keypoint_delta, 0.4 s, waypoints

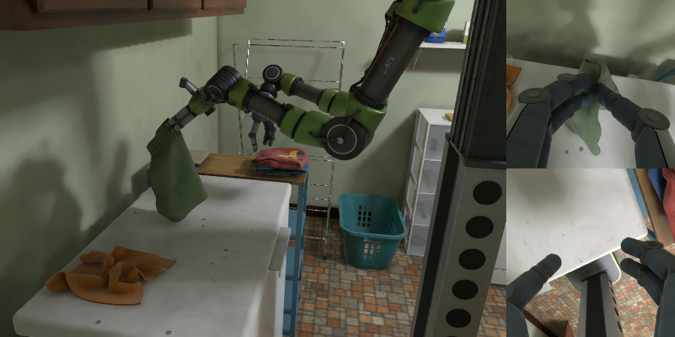R 38 464 1451, 0 100 -1, 58 0 82, 60, tips 0 -39 145, 12 38 146, -12 38 147. L -227 333 1211, -75 64 16, 15 -7 99, 0, tips 0 9 146, 12 -5 147, -12 -6 147. Base. Camera 1496, 1 36 93, 100 -2 0

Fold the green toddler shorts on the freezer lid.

R501500500499500501498500502t500500500i500500500m500500499 L543549490504505500504505500t500477488i500518490m500517491 B500500500
